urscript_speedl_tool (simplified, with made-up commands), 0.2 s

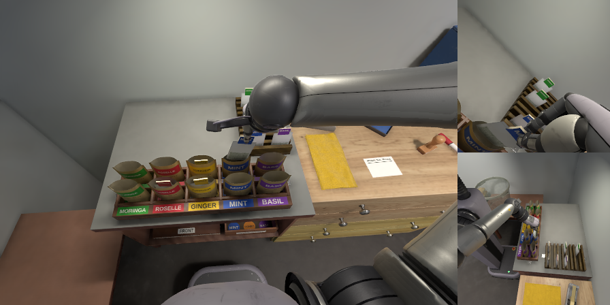R 42 384 294, -6 99 -8, 2 8 100, 0, tips 13 33 105, 15 44 106, 5 37 54, -8 35 48. Base. Head -4 57. Camera 594, 0 84 54, 100 0 0

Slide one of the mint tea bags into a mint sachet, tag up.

speedl(in_tool([0.046, 0.008, 0.122, -0.02, -0.43, 0.08]), a=5)
rq_move(255)
set_thumb([0.000, 0.000, 0.000])
set_index([0.000, 0.000, 0.000])
set_middle([0.000, 0.000, 0.000])
set_ring([0.000, 0.000, 0.000])
set_base([0.000, 0.000, 0.00])
set_head([0.00, 0.00])
